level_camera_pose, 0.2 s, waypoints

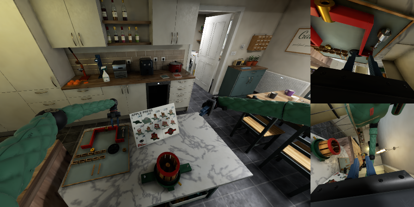R 307 446 544, -77 0 -64, 0 -100 0, 20. L -366 718 692, 14 79 -60, 98 0 22, 37. Base. Camera 824, 0 56 83, 100 0 0
R577611386423500436500400500020 L409680423514579440598500522037 B500500500

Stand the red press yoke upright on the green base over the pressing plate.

L409687423513579440598500522037
